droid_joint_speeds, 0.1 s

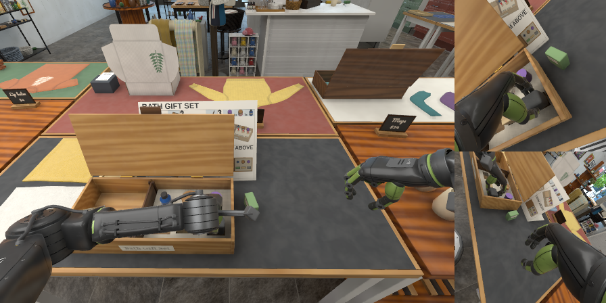R joints 84 91 -83 123 99 -54 -15, 381 -311 232, 1 1 -100, 71 70 1, 30, tips 15 24 124, 24 70 126, 6 69 125, -10 40 66, -21 39 59. L joints 54 26 -82 116 25 -93 84, 408 32 72, -7 -1 -100, -100 0 7, 31, tips 15 -24 124, 23 -70 125, 6 -70 125, -10 -43 56, -22 -41 51. Torso joints 464. Base. Head 0 43. Camera 105 -2 638, 73 0 -68, 0 -100 0

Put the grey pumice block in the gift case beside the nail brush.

[0.00, 0.00, 0.00, 0.00, 0.00, 0.00, 0.00, 0.68, 0.000, 0.000, 0.000, 0.000, 0.000, 0.000, 0.000, 0.000, 0.000, 0.000, 0.000, 0.000, 0.000, 0.000, 0.000, -0.05, 0.00, -0.03, -0.04, -0.06, 0.06, 0.00, 0.83, 0.000, 0.000, 0.000, 0.000, 0.000, 0.000, 0.000, 0.000, 0.000, 0.000, 0.000, 0.000, 0.000, 0.000, 0.000, 0.000, 0.000, 0.000, 0.00, 0.00, 0.00]
